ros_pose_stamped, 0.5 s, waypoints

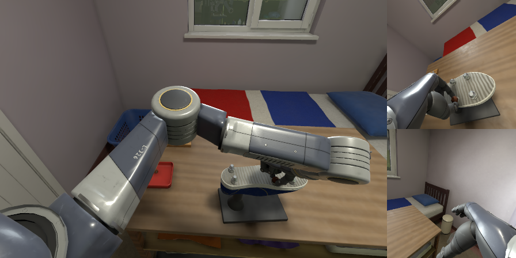R 302 -502 373, 61 8 -79, 60 -70 39, 96, tips 15 -12 123, 21 106 124, 4 106 125, -13 107 122, -28 104 102. L 494 -72 194, 0 0 -100, -80 -60 0, 4, tips 15 -33 124, 16 -59 125, 7 -45 63, -10 -43 56, -22 -42 51. Base. Head 22 39. Camera 112 29 636, 72 29 -63, 37 -93 0
right_pose: {position: {x: 0.3017, y: -0.5023, z: 0.3731}, orientation: {x: 0.867, y: 0.377, z: 0.312, w: 0.090}}
right_gripper: {position: 0.0960}
right_thumb: {thumb_x: 0.0149, thumb_y: -0.0120, thumb_z: 0.1231}
right_index: {index_x: 0.0211, index_y: 0.1056, index_z: 0.1242}
right_middle: {middle_x: 0.0039, middle_y: 0.1063, middle_z: 0.1253}
right_ring: {ring_x: -0.0125, ring_y: 0.1067, ring_z: 0.1216}
right_little: {little_x: -0.0281, little_y: 0.1044, little_z: 0.1022}
left_pose: {position: {x: 0.4943, y: -0.0721, z: 0.1942}, orientation: {x: -0.893, y: 0.449, z: 0.000, w: 0.000}}
left_gripper: {position: 0.0041}
left_thumb: {thumb_x: 0.0150, thumb_y: -0.0331, thumb_z: 0.1243}
left_index: {index_x: 0.0159, index_y: -0.0595, index_z: 0.1253}
left_middle: {middle_x: 0.0069, middle_y: -0.0450, middle_z: 0.0626}
left_ring: {ring_x: -0.0101, ring_y: -0.0432, ring_z: 0.0559}
left_little: {little_x: -0.0218, little_y: -0.0417, little_z: 0.0511}
base: {forward: 0.0000, left: 0.0000, turn_left: 0.000}
head: {pan: 0.378, tilt: 0.683}

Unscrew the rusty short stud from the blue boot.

right_pose: {position: {x: 0.3020, y: -0.5019, z: 0.3734}, orientation: {x: 0.867, y: 0.377, z: 0.313, w: 0.091}}
left_pose: {position: {x: 0.4936, y: -0.0725, z: 0.1940}, orientation: {x: -0.978, y: 0.209, z: 0.003, w: 0.002}}
left_gripper: {position: 0.0060}
left_thumb: {thumb_x: 0.0153, thumb_y: -0.0311, thumb_z: 0.1244}
left_index: {index_x: 0.0159, index_y: -0.0616, index_z: 0.1254}
left_middle: {middle_x: 0.0068, middle_y: -0.0452, middle_z: 0.0632}
left_ring: {ring_x: -0.0102, ring_y: -0.0435, ring_z: 0.0556}
left_little: {little_x: -0.0211, little_y: -0.0409, little_z: 0.0517}
